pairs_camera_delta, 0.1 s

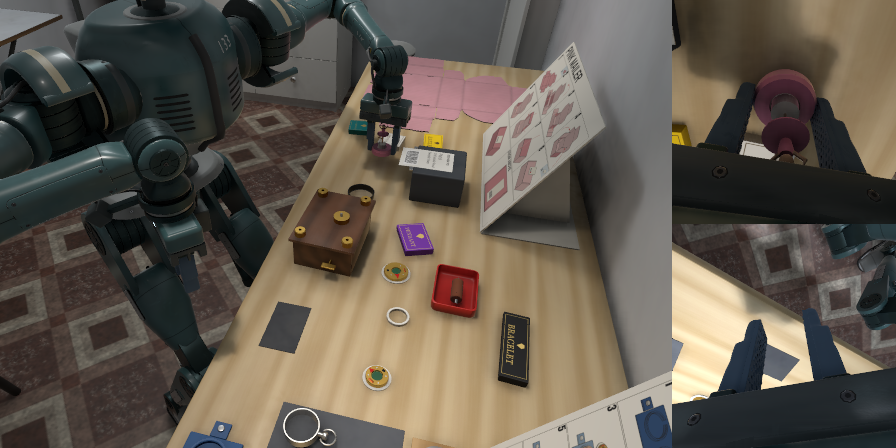R -217 73 714, -2 77 64, -52 -55 65, 31. L 112 -186 1184, -2 78 62, -94 -24 26, 47. Base. Camera 646, 2 -77 -63

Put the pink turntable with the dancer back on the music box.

R: position x=+0 y=+0 z=+0 | L: position x=-6 y=-6 z=-42 rotation rx=-0.2 ry=+9.6 rz=+7.9 grip=-6 | base forward=+0 left=+0 turn_left=+0.0
